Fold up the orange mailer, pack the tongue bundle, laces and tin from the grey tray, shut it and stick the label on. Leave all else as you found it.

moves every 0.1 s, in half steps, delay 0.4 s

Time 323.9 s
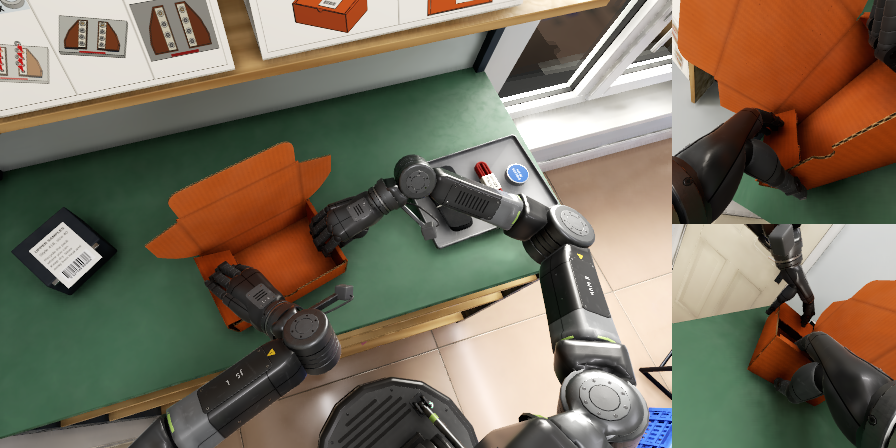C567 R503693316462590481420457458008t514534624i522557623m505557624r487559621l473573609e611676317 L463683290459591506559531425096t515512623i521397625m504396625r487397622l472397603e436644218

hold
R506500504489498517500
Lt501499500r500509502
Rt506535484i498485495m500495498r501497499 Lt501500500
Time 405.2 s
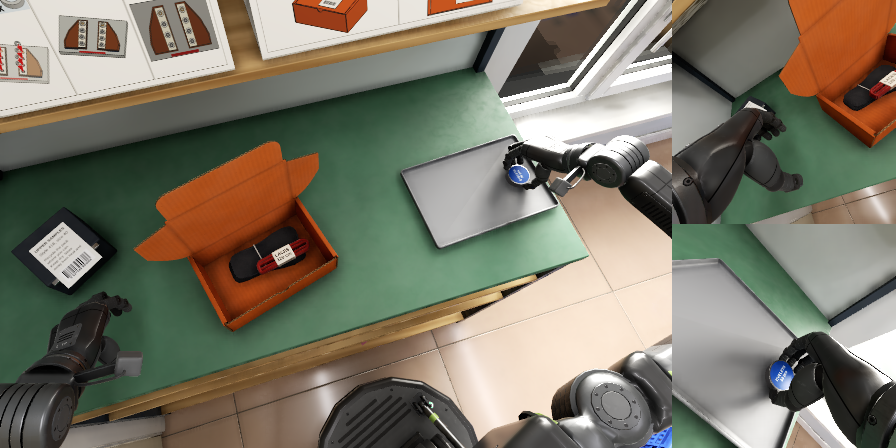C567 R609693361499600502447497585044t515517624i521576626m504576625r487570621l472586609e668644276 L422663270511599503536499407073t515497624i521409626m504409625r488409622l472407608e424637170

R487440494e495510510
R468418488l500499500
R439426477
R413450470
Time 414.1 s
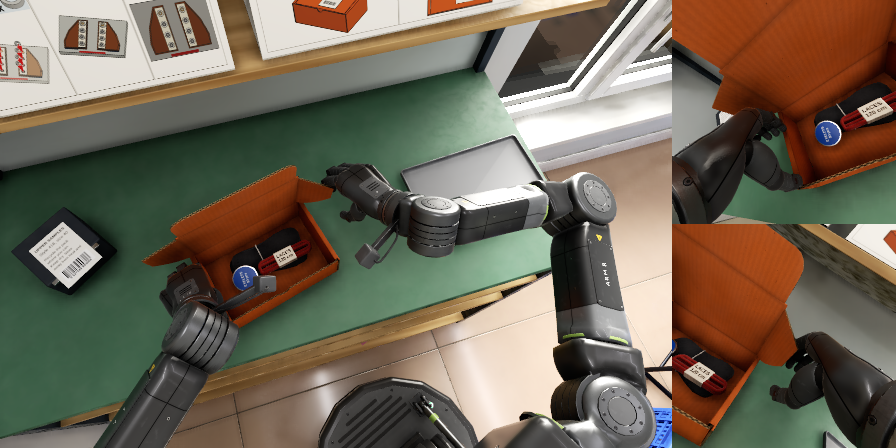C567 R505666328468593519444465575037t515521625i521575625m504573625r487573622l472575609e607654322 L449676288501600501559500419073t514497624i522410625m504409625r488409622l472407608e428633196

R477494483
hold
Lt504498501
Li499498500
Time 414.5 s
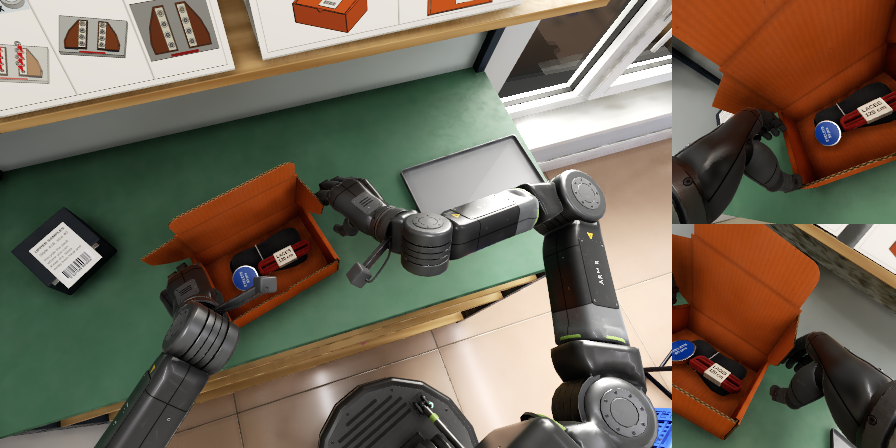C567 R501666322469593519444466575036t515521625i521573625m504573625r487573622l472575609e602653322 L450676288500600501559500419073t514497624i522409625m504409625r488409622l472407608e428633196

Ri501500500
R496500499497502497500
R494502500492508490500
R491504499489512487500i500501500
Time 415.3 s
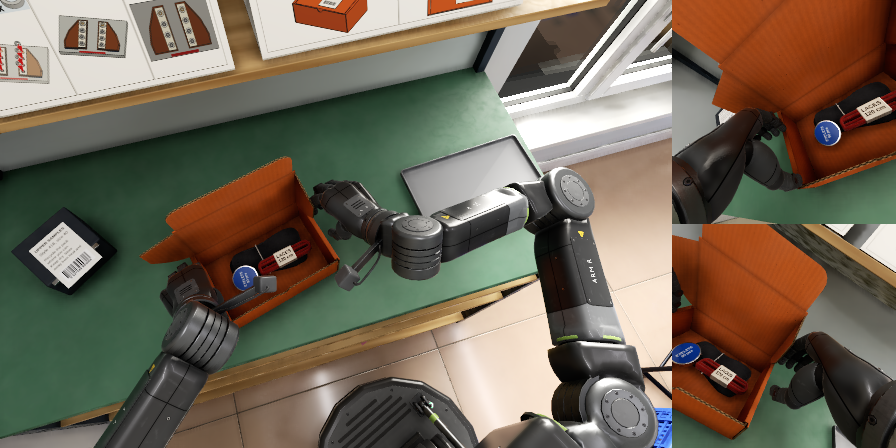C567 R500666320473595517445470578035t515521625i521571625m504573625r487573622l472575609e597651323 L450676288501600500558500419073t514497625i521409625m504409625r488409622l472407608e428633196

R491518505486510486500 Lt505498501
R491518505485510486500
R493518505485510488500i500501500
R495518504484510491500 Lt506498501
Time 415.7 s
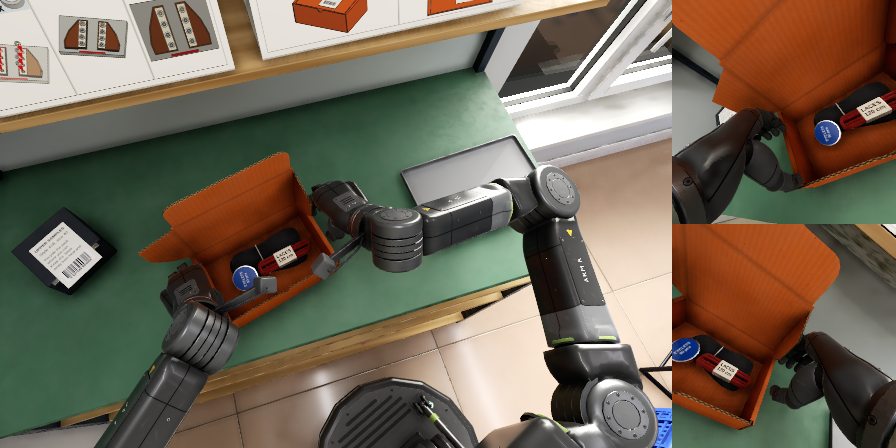C567 R499668320484598509450484585036t515521625i521572625m504573625r487573622l472575609e589649323 L450676288501600501558500419073t514497624i521409625m504409625r488409622l472407608e428633196

R495520504482510492500 Li499499499
R495522504487508492500e491500499
R497530503
R498536501 Lt506498501
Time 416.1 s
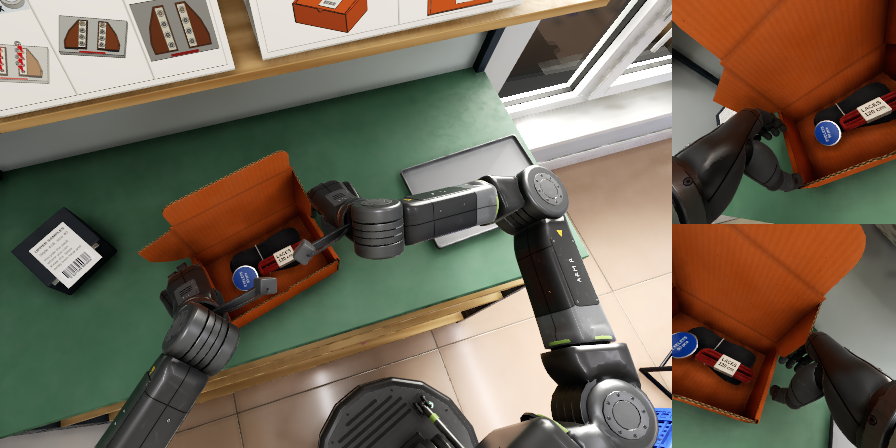C567 R498671321493600499456498590036t515521625i521573625m504573625r487573622l472575609e584649322 L450676287500600501558501419072t514497624i521409626m504409625r488409622l472407608e428633196

R500538500
R500542500i500501501
R502542499495498493500i500500501
hold
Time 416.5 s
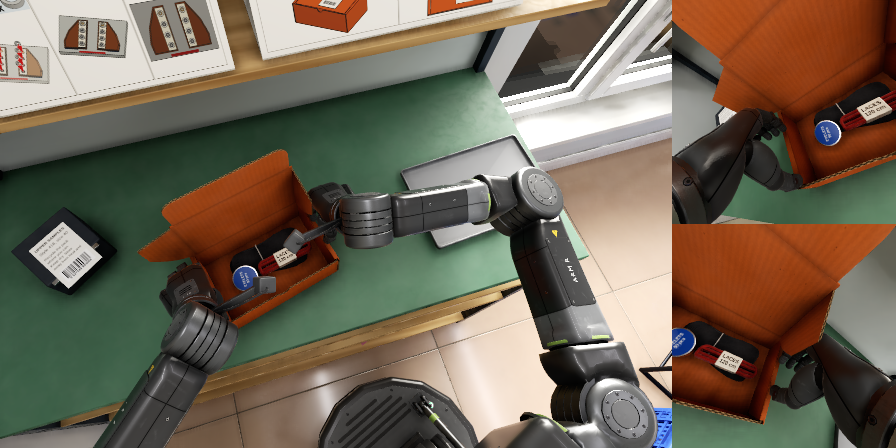C567 R498676321495600492460506592036t515521625i521572625m504573625r487573622l472575609e583650322 L449676288501600500558500419073t515497624i521409625m504409625r488409622l472407608e428633196

Rt499500500 Lt505501500
Ri499500501 Li499502500
R499538498
R502522499t498500500i499502502 Lt505501500
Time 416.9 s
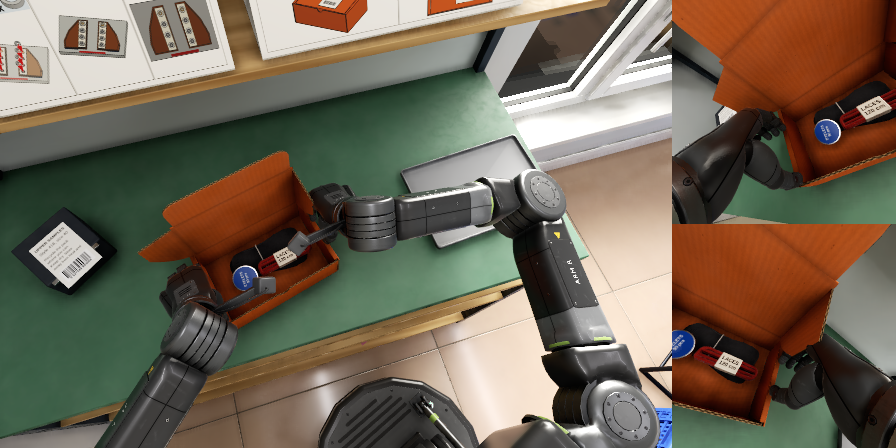C567 R498676322493599493460503591036t516521624i522571624m504573625r487573622l472575609e584651322 L450676287501600500558499419072t515495625i521407625m504409625r488409622l472407608e428633196

R504508501 Li499502501
R505506502t499500500i499501502 Li499502501
R506508504i499501501 Lt505500501
R503518503t501500500
R503528501i499502500
R501534502
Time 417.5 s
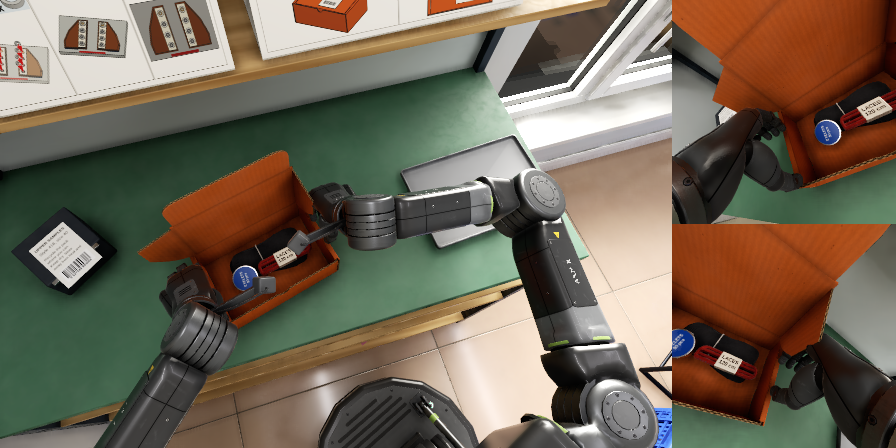C567 R498676321494600492459505591036t514521624i521572625m504573625r487573622l472575609e584651322 L449676287501600500558500419073t515497624i521409625m504409625r488409622l472407608e428633196

R503540501
Ri499504501
R502538499 Li499502500
hold
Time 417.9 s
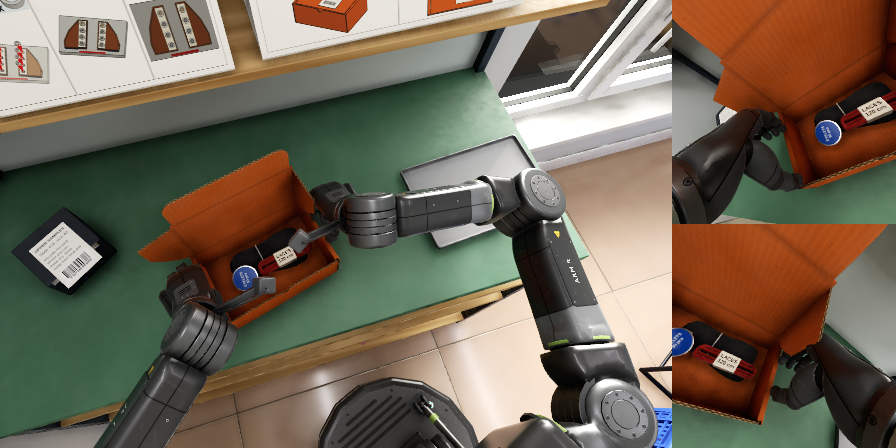C567 R499676322494600492459505591036t515521624i521571626m504573625r487573622l472575609e585651322 L449676287501600501558500419073t515497624i521409626m504409625r488409622l472407608e428633196

Ri499505502
Lt504502500i499503500
Ri499506502 L497530497t504505500i499499500m500497500r500497500l500497499
Ri499507502 L497514497t504506500
Rt500501500 L497498497t504507500r500497500
Ri499508502 L496486499t501504500i500499501
Ri499509502 L483472495502500499500t497494500i500507500m500506500r500506500l500505502
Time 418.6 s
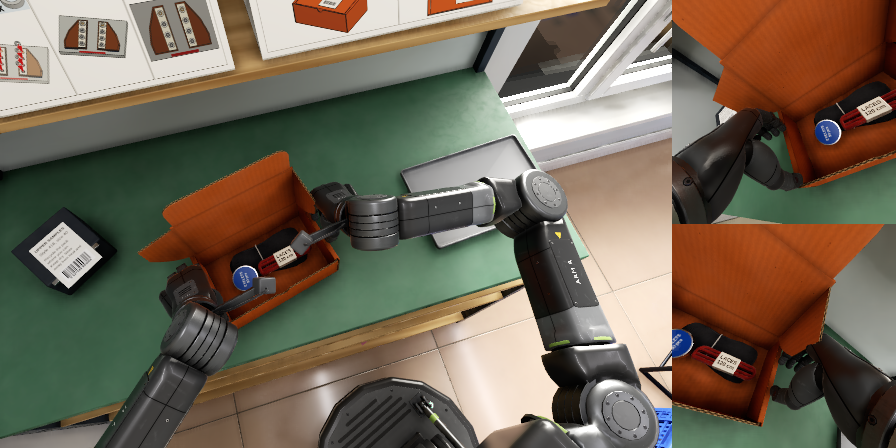C567 R499676322492599493459503591036t515521624i521570625m504573625r487573622l472575609e585652322 L449676287501600500558500419072t515496625i521408625m504409625r488409622l472407608e428633196

L463466486503500497500t496488500i501511500m500512500r500512500l500511502e493488462
Ri500510502 L443464476509502490500m500512501r500512500l500511502
Ri500511502 L432464471519506482500t499490500i500510500m500512501r500512500l500511500
Rt501502500i500512502 L432466477524508477500t500490500i500506500m500505500r500505500l500504500
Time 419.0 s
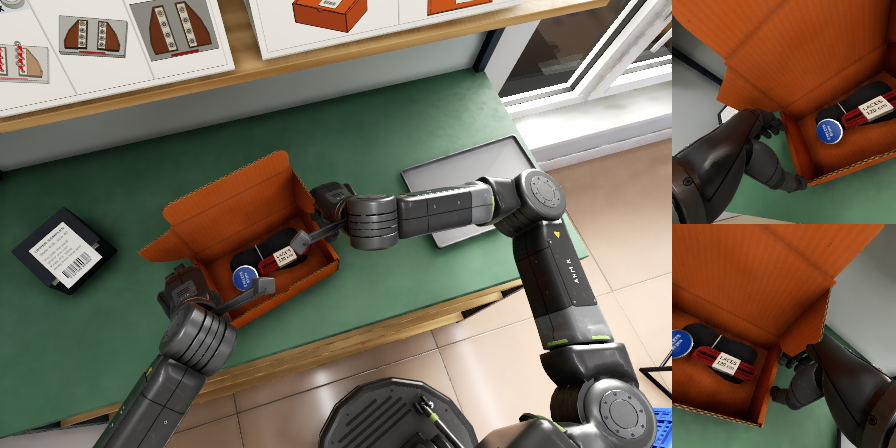C567 R498676322493600493459503591036t515520624i521569625m504573625r487573622l472575609e585652322 L449674286500600500559500419081t519502625i520407626m504407625r488406622l472405607e428633196

L431468491527510473500t500490500i500505500m500506500r500505500l500505500
Ri500512502 L435470515527510473500t500502500m500501500r500504500l500504500
Ri500513502 L441476536527508473500t500502500i500502500m500503500
L449480552527508473500t500499500i500502500
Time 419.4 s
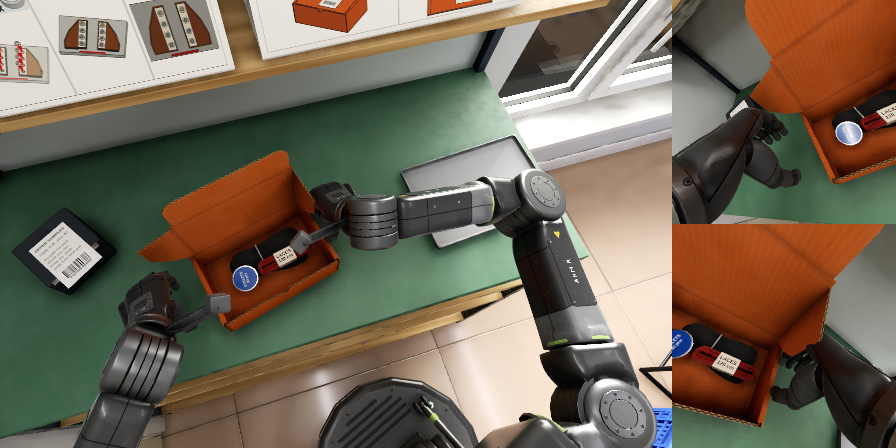C567 R499676322493600493459503591036t515520624i521570625m504573625r487573622l472575609e585652322 L438667282509599509556503418054t515489625i521420626m504421626r488420622l473419609e425633185

L453486559527508473500t500497500i500501500m500501500
Ri500514502 L456488562527508473500e500524540
L459488564527508473500t500498500i500502500m500501500e502524548
L462486567524508479500i500501500
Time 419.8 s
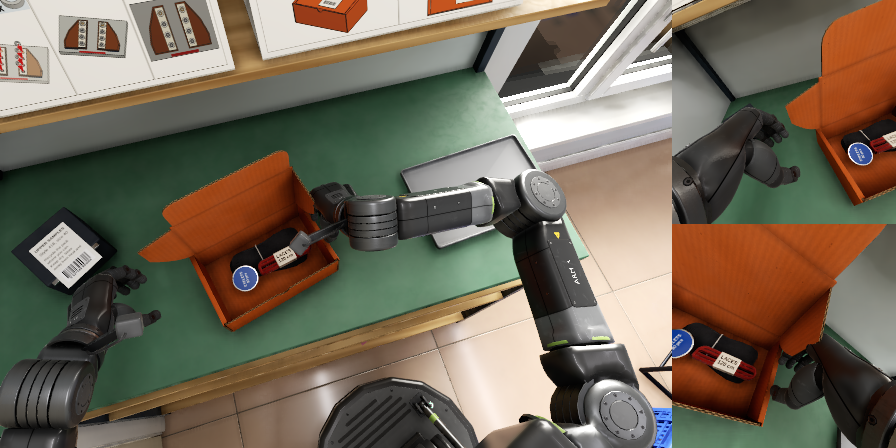C567 R498676322493600493459503591035t515521624i521570625m504573625r487573622l472575609e585652322 L426660286529592526552508415048t515487625i521423626m504424626r488425622l473423609e424639176

Ri500515502 L467488567518506485500t500498500i500502500
Ri500516502 L488490566509502490500t500498500
L518492562
Ri500517502 L542494547
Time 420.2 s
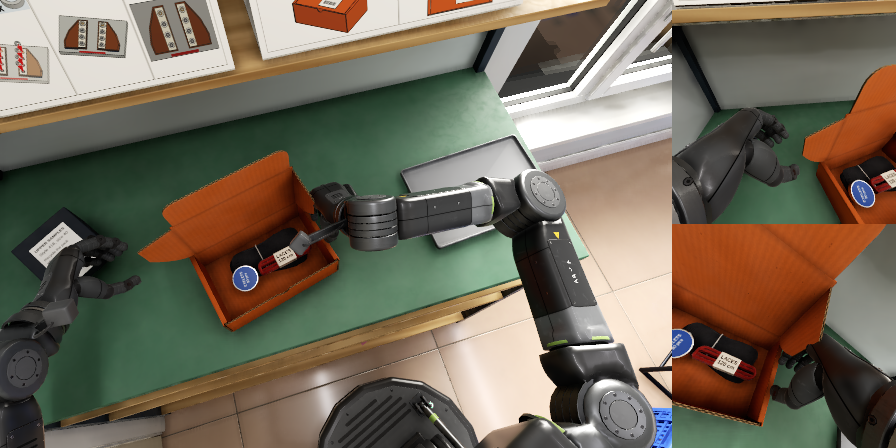C567 R499676322493600493459503591035t515521624i521570625m504573625r487573622l472575609e585652322 L418657298547579540548515414043t515483625i521425626m504425626r488425622l473423609e424644184

L552498522
L547502494e492494471
Rt500500499i500518502 L534502471e488496453
L526504459e487500447
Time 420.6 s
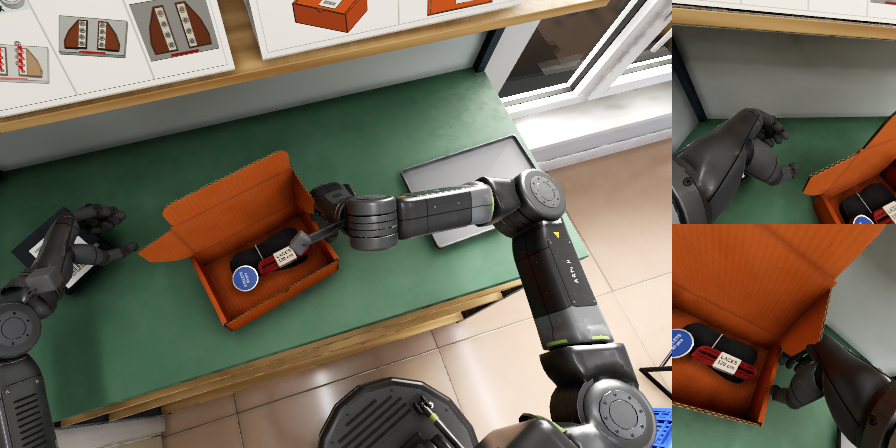C567 R499676322493600493459503591035t515521625i521570625m504573625r487573622l472575609e585652322 L418654311553573543548517414040t515481625i521426626m504426626r488425622l473423609e427646197

L528504460e490502448
Rt500499500 L533506467500502500500e493502456
L538506476500504500500t500502500e495500468
Ri500519502 L540506486500508500500t500503500
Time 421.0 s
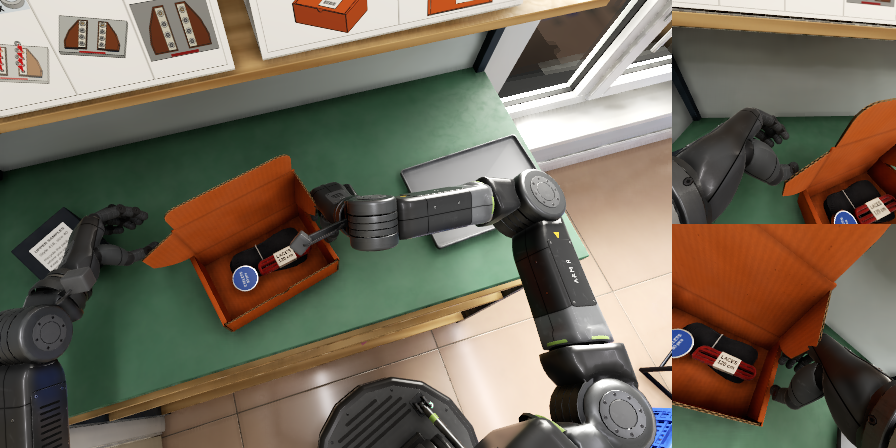C567 R499676322493600493459503591035t515522624i521571625m504573625r487573622l472575609e585652322 L426654308552573544548517414038t515480625i521426626m504426626r488425622l473423609e425645194

Rt500500501 L540504498499512498500t501505500
L539502507499516498500t502507500
L538500516498518501500t504508501
Ri500519502 L529500517498516501500t505508501
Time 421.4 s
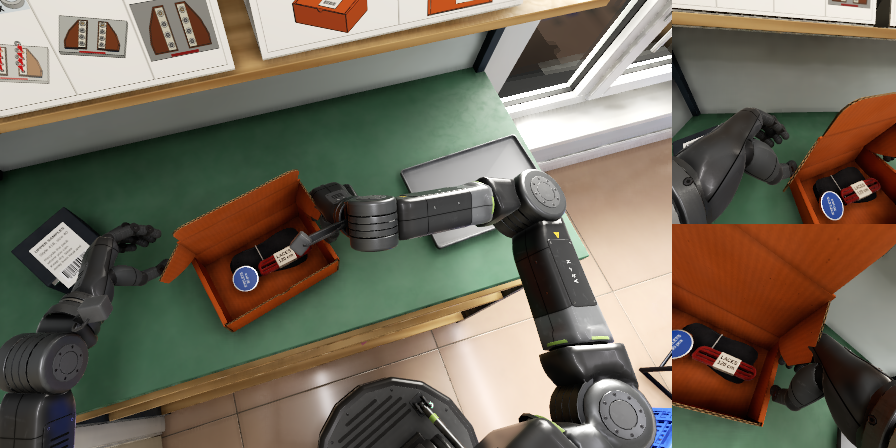C567 R499676322493600494459503591035t515521624i521571625m504573625r487573622l472575609e585652322 L433655301553573544547518413035t513476624i521426626m504426626r488425622l473423609e424646185

hold
Lt505504500
Ri500520502 Lt505502500
Lt505500500
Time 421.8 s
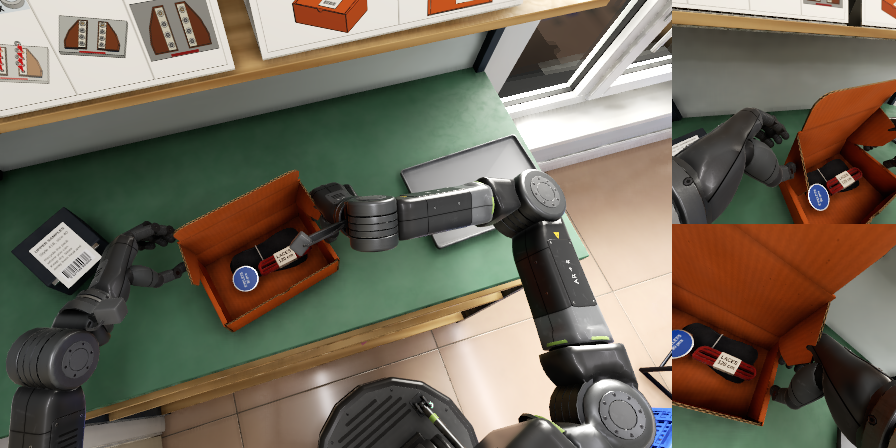C567 R499676322493600494459503591036t515521625i521571625m504573625r487573622l472575609e585652322 L440655302557573537537518409039t512480624i521426626m504426626r488425622l473423609e424647186

hold
Ri501521501 Lt503499501
Lt503498501
Ri501522500
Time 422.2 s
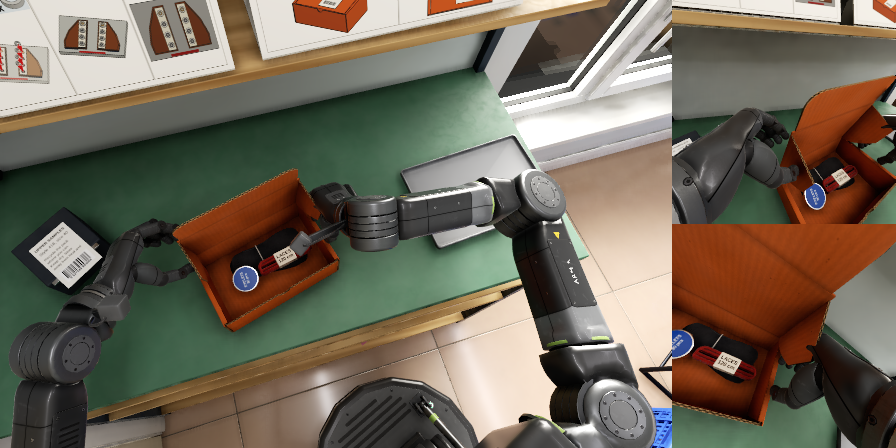C567 R499676322493600494459503591036t515521625i521571626m504573625r487573622l472575609e585652322 L441655302558573536535517408043t515484624i521426626m504426626r488425622l473423609e424647188

Lt502498500
Lt501498500
hold
R501538504496500489500 L504502505503500501500
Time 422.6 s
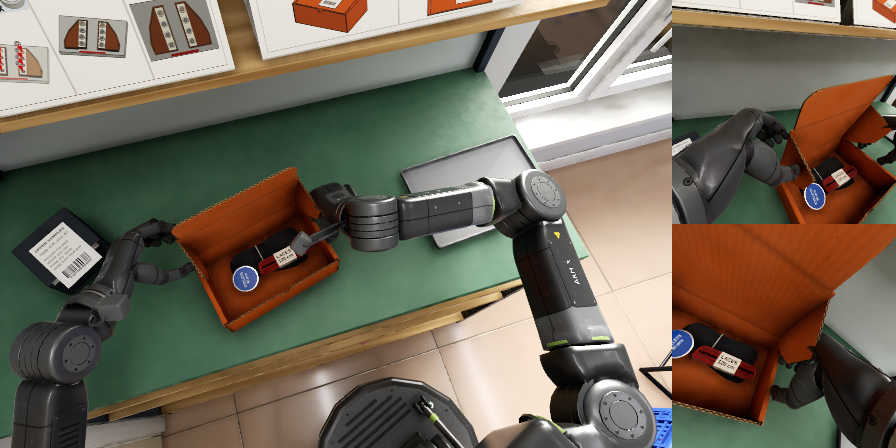C567 R499676322493600494459503591036t515521625i521571626m504573625r487573622l472575609e585652322 L442655302558573536535517408041t516483625i521426626m504426626r488425622l473423609e424647188

R501538502497500486500 L511504502507502502500t500498499
R499538503496500484500i500522501 L515508495514502503500
L518514485517502505500
R501540504494500494500 L516518479517500507500
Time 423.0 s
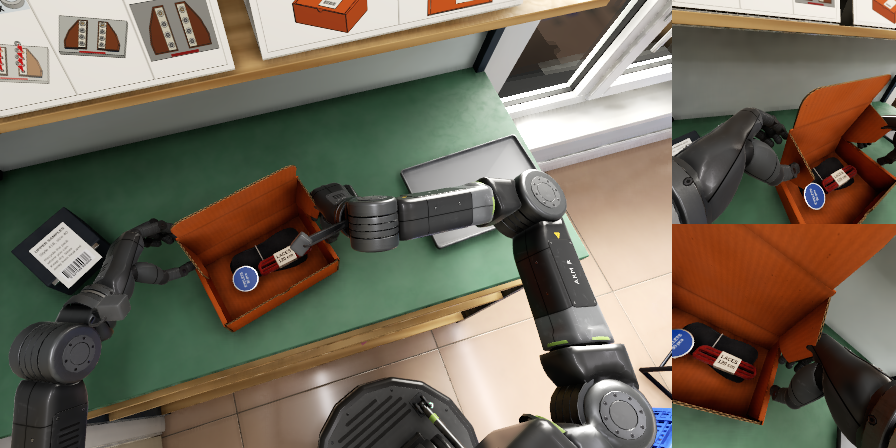C567 R499676322493600494459503591036t515521625i521572625m504573625r487573622l472575609e585652322 L442655302558573536535518408040t516481625i521426626m504426626r488425622l473423609e424647188

R504540505490500501500 L516522479515500505500
R506540506486502507500e529522503 L515526482512500504500
R509540507483502512500 L515530484512500504500i500504499
R510540509482502515500 L515532482510502505500i500503499m500502499r500502500l500502500
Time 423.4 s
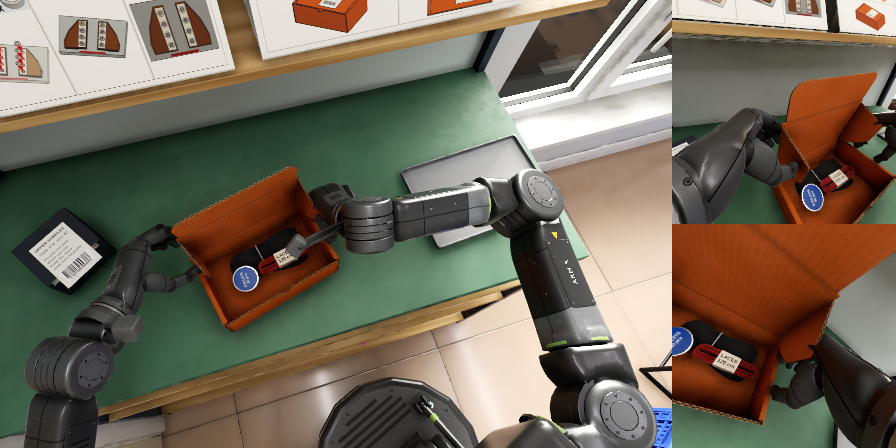C567 R499676321496600495459503591036t515521625i521572625m504573625r487573622l472575609e583651322 L445656300556571542533528410039t515479624i521424626m504426626r488425622l473423609e424650184

R507540508483502517500t500498500 L515532482510502505500t500500501i500503499r500504500l500504500
R505540507487502511500 L514530486508502504500
R501538504492500503500i500504500 L509522495t500499500
R499534498i500487500 L504510501500500500500i500504500
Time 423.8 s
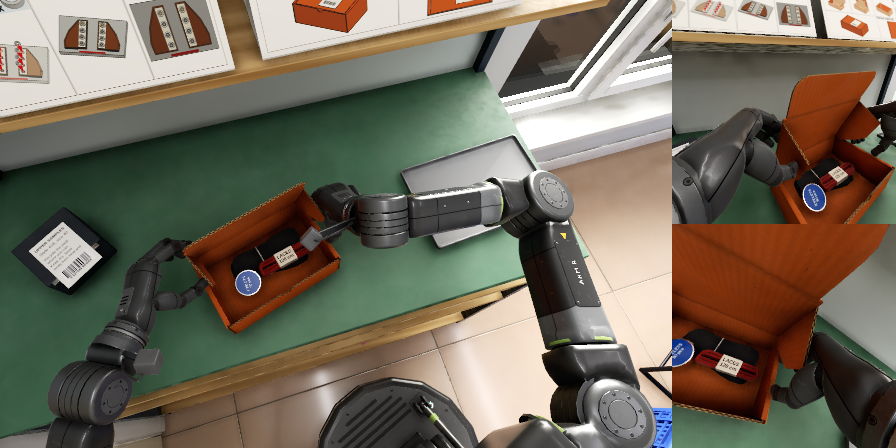C567 R499676322483598489459503591036t515523624i521574625m504573625r487573622l472575609e589653323 L447659295553568551532539414043t515480624i521420626m504423626r488425622l473423609e423653175

Rt495500501i500484500
Rt494500501i500485499
Rt494501501
Rt493501501 L503506501
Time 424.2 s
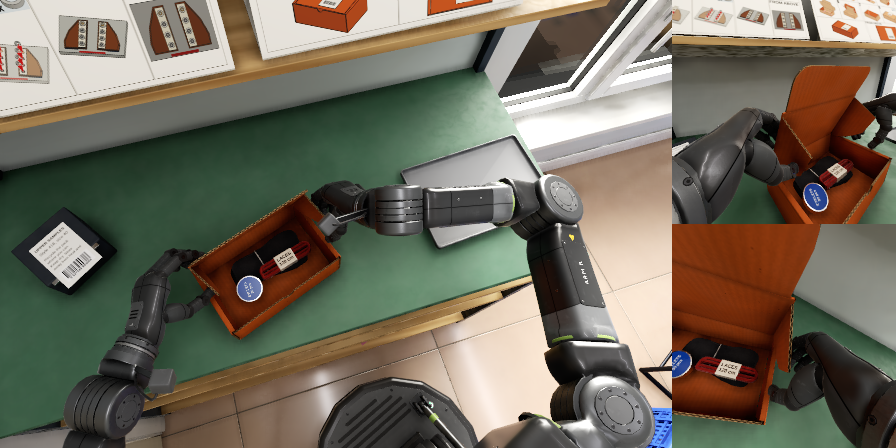C567 R500677323475595482459507591047t519520624i521591626m504573625r487573622l472575609e596657322 L449663293552566554531545416045t515481625i521419625m504423625r488429622l473427609e423656170

R497530497508500497500t493501501 L502494499493492498500e499474496
R495528498514500497500t492500501 L499480498490482497500
R496524495523500498500 L494474506485486495500
R497520492532500499500t492502500i500499500 L488476515483494493500
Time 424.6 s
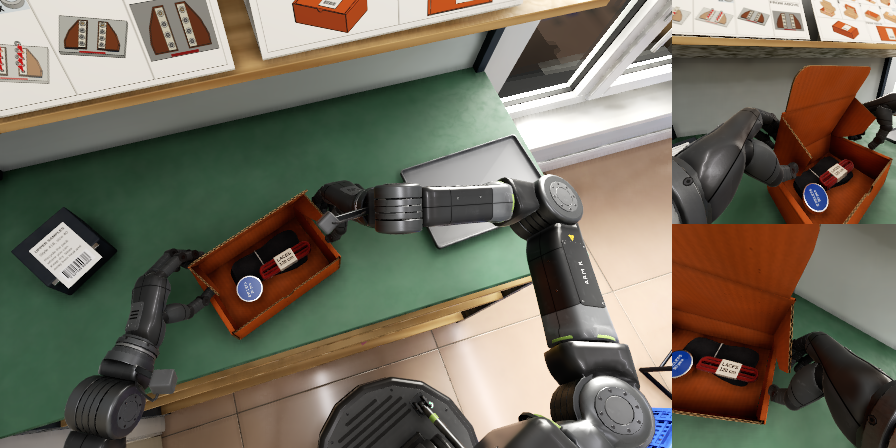C567 R500677323475595481459508591037t518521624i521574626m504573625r487573622l472575609e596657322 L449663293552566555531545416045t515481624i521419625m504423625r488429622l473427609e423656170

R497520492533500499500t492502500 L490480519485498493500
R497520492532498495500t492502500 L492484513487500494500
R496524495526494489500t492502499 L496490508492500496500
R495526498517492483500
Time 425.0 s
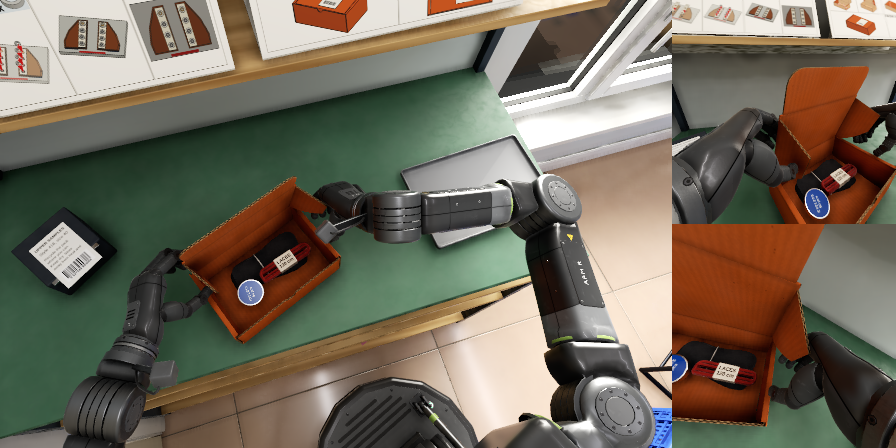C567 R499676322475596489459499591038t517520625i521574626m504573625r487573622l472575609e595657322 L448659293549569553539537416043t514481624i521421625m504424625r488429622l473427609e423651170

R494528502510492480500
R495530504502492476500t495500500
R496532508492494477500
R500536511485498482500t497500501
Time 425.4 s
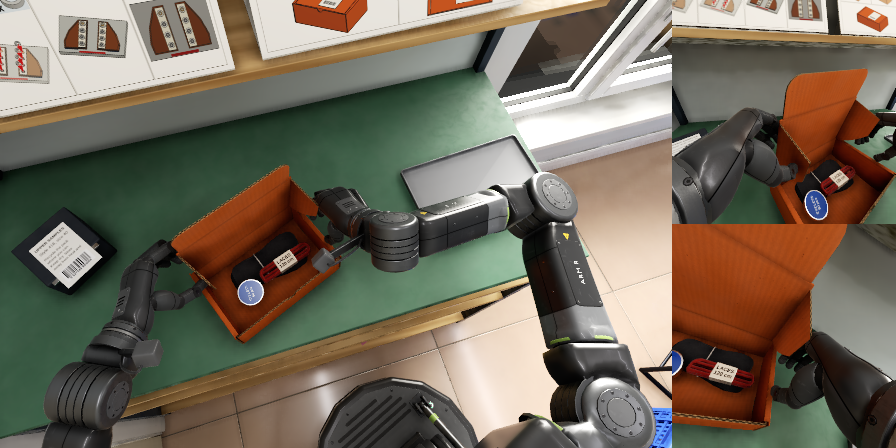C567 R498675321479598505456486588036t514522624i521572626m504573625r487573622l472575609e592655323 L446656295552571548540530413042t514481624i521422625m504425625r488429622l473427609e423648175

R501542510482500485500t497499501
R501544510485500486500t498499501e493508498
R504544505
hold
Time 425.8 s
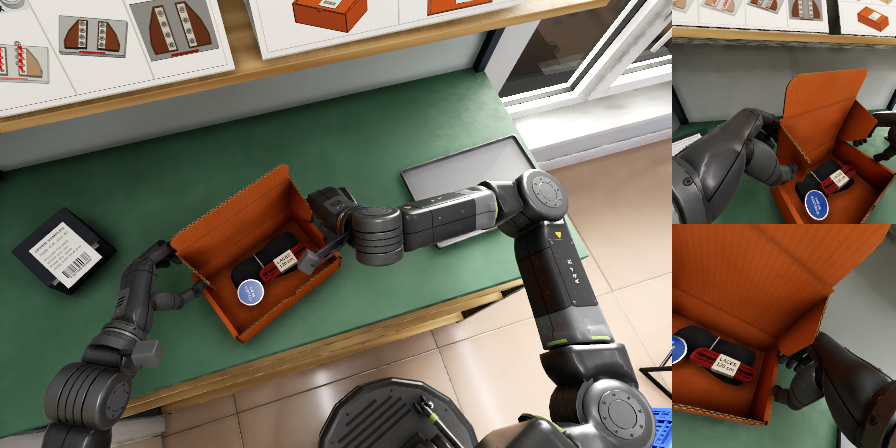C567 R497676321492600501450495586035t513522624i521572626m504573625r487573622l472575609e587652322 L446657295552571548540530414042t514481624i521422625m504425625r488429622l473427609e423648175

R508544499497498492500t499503500i499504502
hold
Rt500503500i499504502
Rt500504499 L503500501
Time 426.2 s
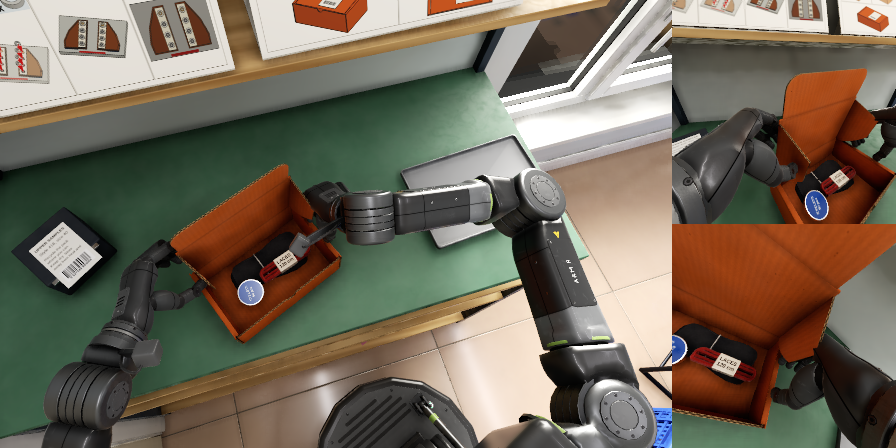C567 R497676322496600493450504587037t513519625i521570624m504573625r487573622l472575609e585651322 L446657295551571548540530414042t514481624i521422625m504425625r488429622l473427609e423648175

Rt501504499 L503502497498496501500
Ri499505502 L504502494
Rt502505499 L506500492500494500500
Ri499506502 L506500492500494500500
Rt502506499 L506500492
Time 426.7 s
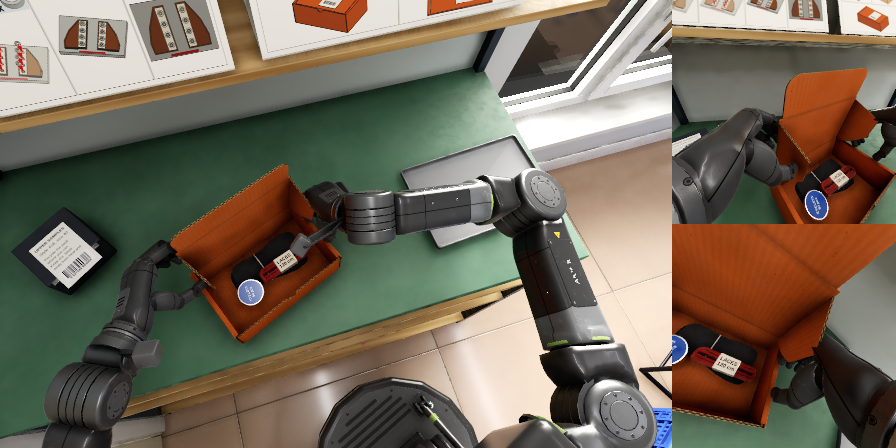C567 R497676322495600493450504586037t513519625i521570624m504573625r487573622l472575609e585651322 L446657295552571548541530414042t514480624i521422625m504425625r488429622l473427609e423648175

Rt502505500i499507502 L506504494503498501500
L507506495505500502500
Ri499508502 L507510495505500502500
R499500504500500500500 L499500504497500499500
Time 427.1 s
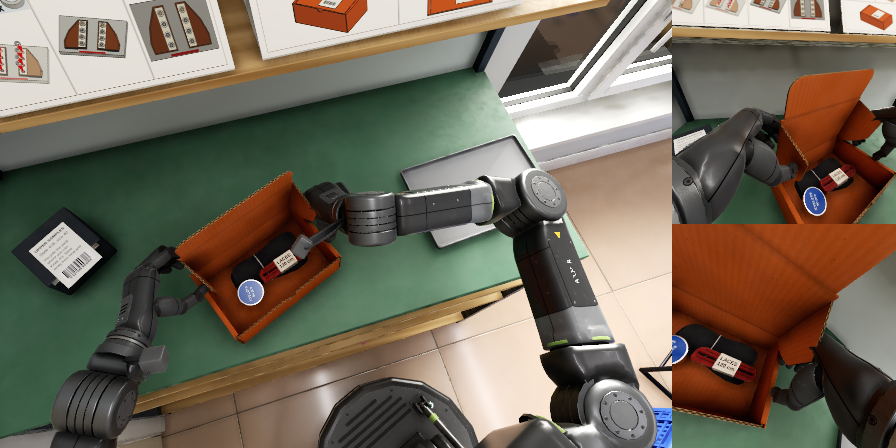C567 R497676322495600494449503586036t514520624i521570624m504573625r487573622l472575609e585652322 L447657292549571550544529415042t514480624i521421625m504424625r488429622l473427609e423647172

Rt502502500
R499502504i499508502
Rt501499500i501500500
Rt500498500i501500500
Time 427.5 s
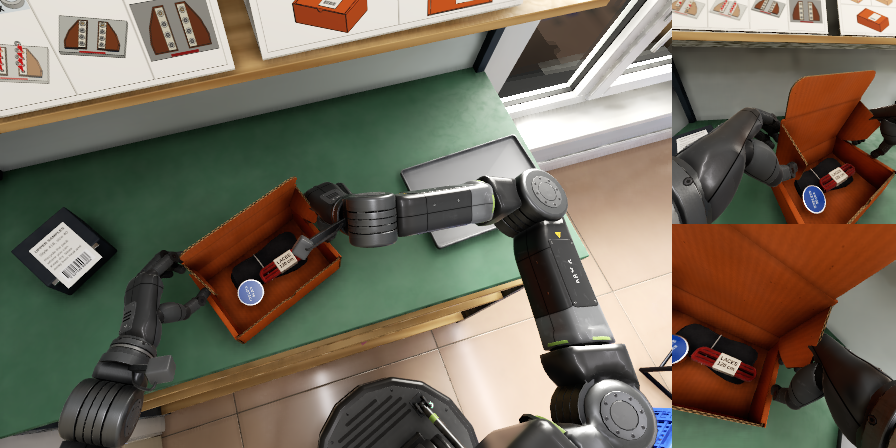C567 R497676322495600494449503586034t514523624i521571624m504573625r487573622l472575609e586652322 L448658291548570553544533416043t514479624i521419625m504422625r488429622l473427609e423648170

hold
R502504499499498496500t499496500m500501500r500502500l500501500
R500502500494492496500t499496500i500498499
R500500500491488493500t499494500i500500499m500503500r500504500l500503500
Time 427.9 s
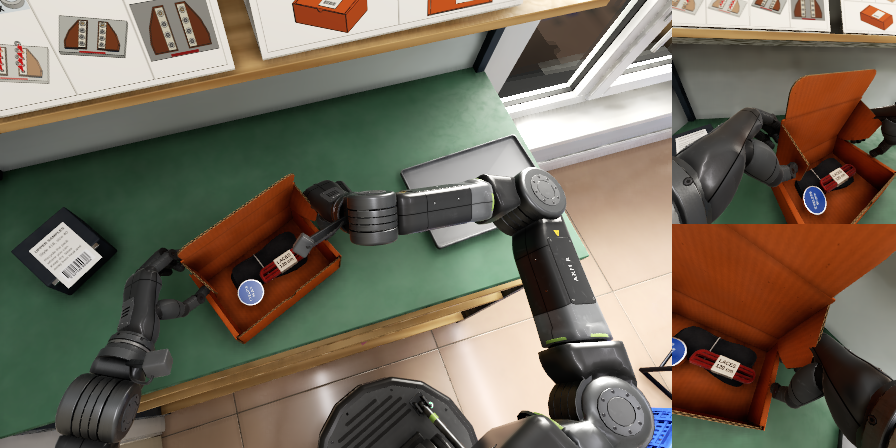C567 R497676322493600494449502586035t516524624i520576626m504573625r487573622l472575609e586652322 L447657292549571551544530416042t514480624i521421625m504424625r488429622l473427609e423648170

R503504497491490493500t500494500m500503500l500503500
R506506492494494494500t500494500i500501500m500504500r500503500l500504500
R507508489t500493500i500502500m500504500r500504500l500504500
R509512488i500502500m500504500r500504500l500504500
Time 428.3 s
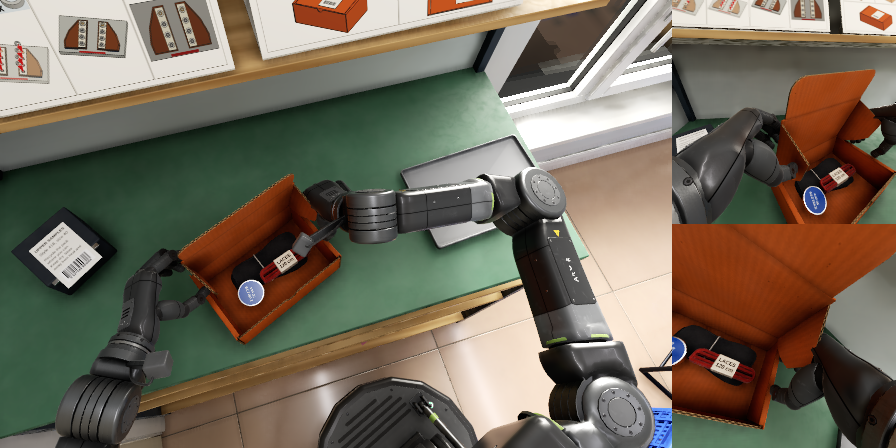C567 R497676322495600493448503585039t516521624i521577626m504573625r487574622l472576609e586652322 L447657292549571551544530416042t514480624i521422625m504425625r488429622l473427609e423648170

R509514488499496496500i501503500m500504500r500505500l500504500
R509514488499496496500i501502500m500504500r500504500l500504500
R507514491499496496500t500498500i501502500m500504500r500504500l500504500
R507514491499496498500m500504500r500503500l500503500
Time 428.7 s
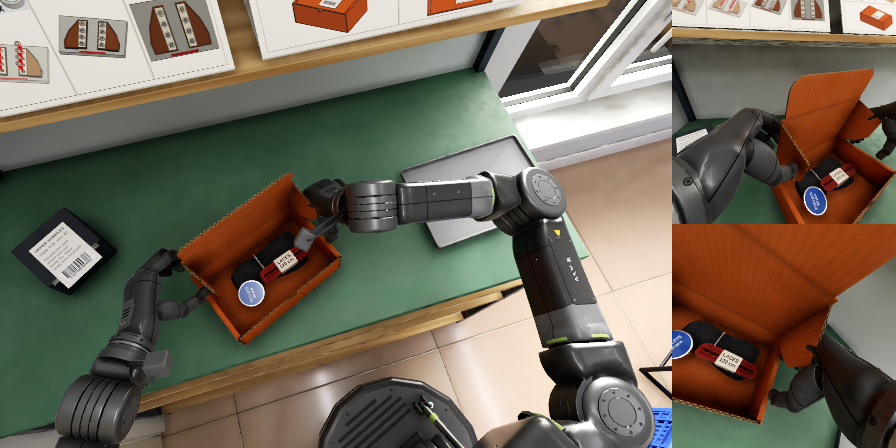C567 R497676322498599488444508583050t515514624i521580625m504578625r487578622l472580609e586651322 L447657292549571551544530416042t514480624i521422625m504425625r488429622l473427609e423648170

R507512489t500496500i500503501m500505500r500505500l500503500
R507512489499498498500t500498500i500500501m500503500r500503500
R507512489501498497500t500494500i500504501m500506500r500506500l501502500
R507514489l501503499
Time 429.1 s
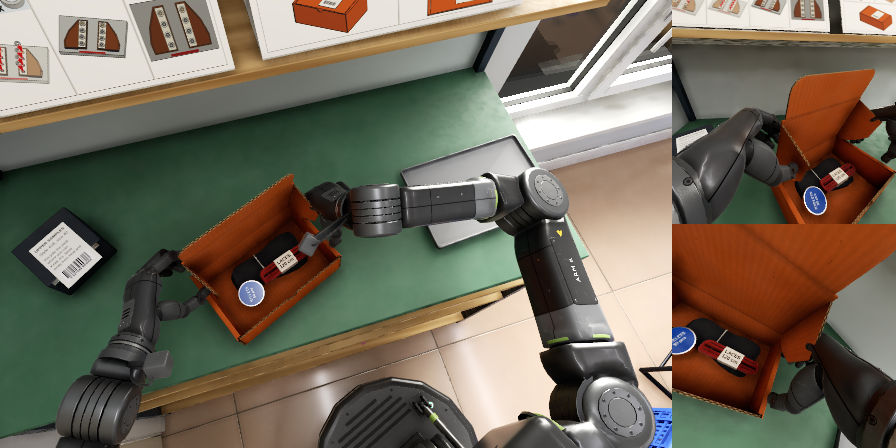C567 R498676321497599489443507582059t515510624i521586625m504582625r487583622l472586609e587652322 L448658292549571551544530416042t514480624i521422625m504425625r488429622l473427609e423648170

R506514492501496497500l500504499
R504518494502496499500
R502524495504498501500i501499501
R502530495506500500500i501498501
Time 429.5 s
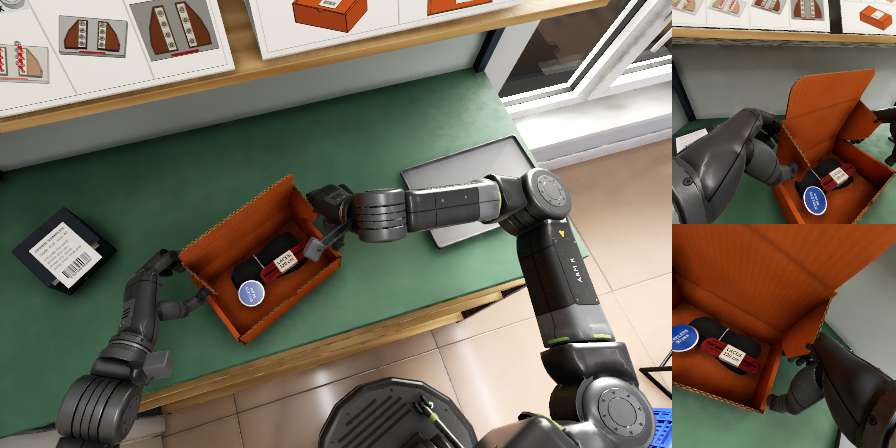C567 R499676319496599491442505582067t515507624i521591625m504587625r487588622l472589609e588652322 L448658292549571551544530416042t514480624i521422625m504425625r488429622l473427609e423648170

R502536495504498499500
R502542495504498499500i501498500
Rt500501501
hold
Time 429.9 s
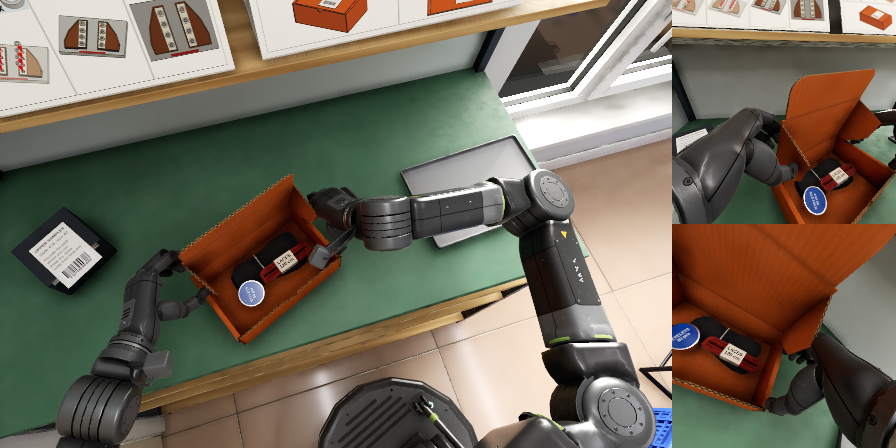C567 R500676319493600494442500581074t515503624i521593625m504591625r487591622l473592608e590653322 L448658292549571551544530416042t514480624i521422625m504425625r488429622l473427609e423648170

Ri501497500
hold
Rt500501501
Ri501496500 L504500499500498500500
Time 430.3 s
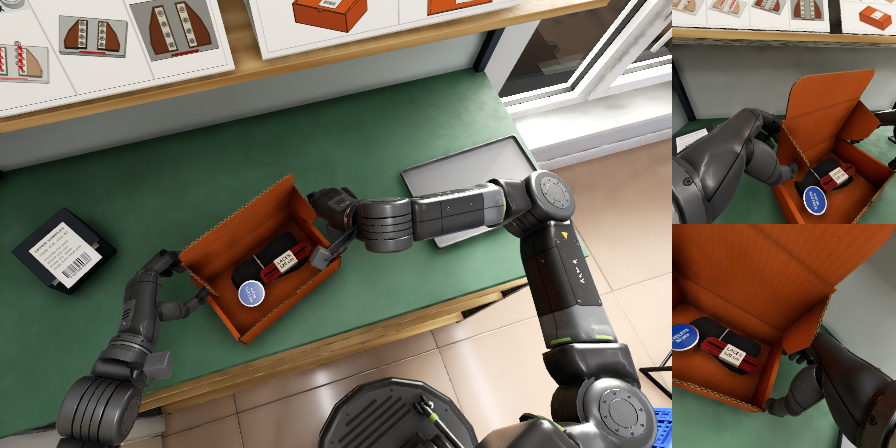C567 R500676319493600495442500581074t515502624i521592626m504591625r487591622l473592608e590653322 L448658291549571551544530416042t514480624i521422625m504425625r488429622l473427609e423648170

L509504490503496501500
L514510485506496504500
L519518481511498507500
Rt501502501i500496501 L516516486
Ri500495501 L511510494505500502500
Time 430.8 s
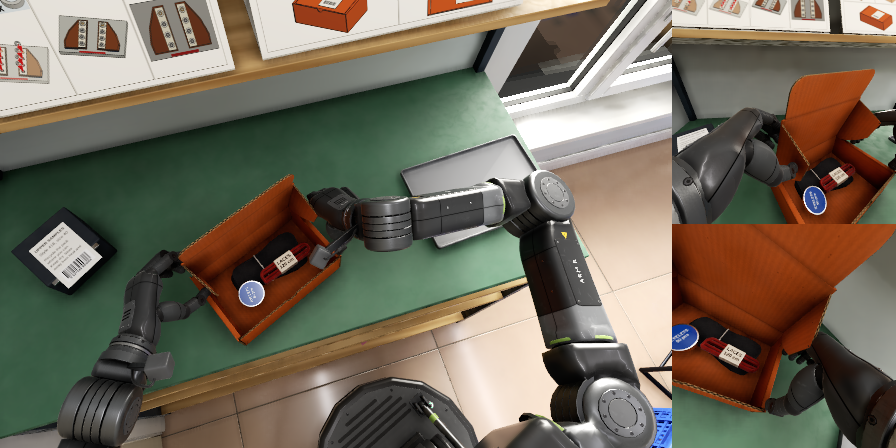C567 R499676319493600494442501581074t515502624i521592625m504591625r487591622l473592608e590653322 L448658291548571552545531416041t514480624i521422625m504425625r488429622l473427609e423648170

Rt501502501
Rt501502501
hold
Rt501503501
